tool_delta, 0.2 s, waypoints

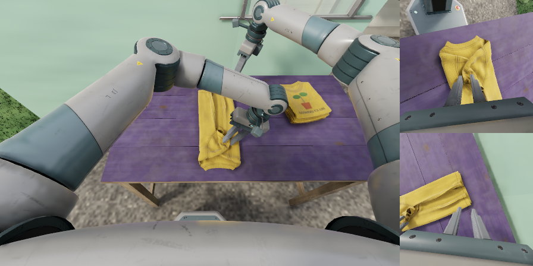R 167 522 642, -21 98 0, 48 10 87, 30. L 118 612 343, -38 93 0, -91 -37 17, 22. Base. Head 0 58. Camera 649, 0 85 53, 100 0 0

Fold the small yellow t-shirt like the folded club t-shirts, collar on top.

R500500500 L499499488505499502500 B500500500
